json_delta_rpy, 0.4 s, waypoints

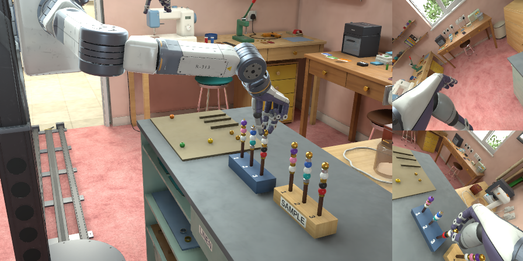R 520 -534 177, 0 0 -100, 91 42 0, 6, tips 15 35 125, 24 53 125, 6 59 126, -10 40 65, -21 39 59. L 500 375 385, 0 0 -100, -96 -29 0, 96, tips 15 12 123, 21 -106 124, 4 -106 125, -13 -107 122, -28 -104 102. Base. Camera -22 -1452 591, 33 87 -37, 93 -36 0

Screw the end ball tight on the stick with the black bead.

{"right": {"position": {"x": -0.7, "y": 1.1, "z": -0.9}, "rotation": {"roll": -0.2, "pitch": 0.1, "yaw": -34.6}, "grip": 0.00, "thumb": {"thumb_x": 1.2, "thumb_y": 11.3, "thumb_z": -3.6}, "index": {"index_x": -1.1, "index_y": -3.0, "index_z": -1.1}, "middle": {"middle_x": -1.0, "middle_y": -7.6, "middle_z": -3.1}, "ring": {"ring_x": 0.0, "ring_y": 0.0, "ring_z": -4.1}, "little": {"little_x": 1.0, "little_y": 0.5, "little_z": -3.8}}, "left": {"position": {"x": 0.0, "y": 0.1, "z": -0.1}}, "base": {"forward": 0.0, "left": 0.2, "turn_left": 0.0}}
